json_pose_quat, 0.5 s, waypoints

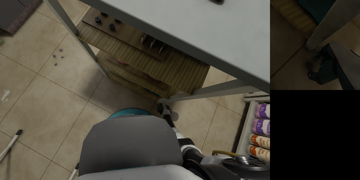R 258 -296 33, -22 22 -95, 92 -29 -28, 17, tips 15 25 124, 15 69 126, 6 44 74, -10 40 66, -21 39 60. Base. Head -5 50. Camera 295 -9 994, 16 -5 -98, -8 -100 4
{"arm": {"position": [0.258, -0.296, 0.033], "rotation": [0.154, -0.803, -0.575, 0.024], "gripper": 0.017, "thumb": [0.015, 0.025, 0.124], "index": [0.015, 0.069, 0.126], "middle": [0.006, 0.044, 0.074], "ring": [-0.010, 0.040, 0.066], "little": [-0.021, 0.039, 0.060]}, "base": [0.000, 0.000, 0.000], "head": [-0.088, 0.872]}

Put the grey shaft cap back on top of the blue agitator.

{"arm": {"position": [0.258, -0.296, 0.030], "rotation": [0.142, -0.803, -0.579, 0.016], "gripper": 0.007, "thumb": [0.015, 0.029, 0.123], "index": [0.015, 0.064, 0.124], "middle": [0.005, 0.044, 0.074], "ring": [-0.010, 0.041, 0.066], "little": [-0.021, 0.039, 0.059]}, "head": [-0.092, 0.872]}
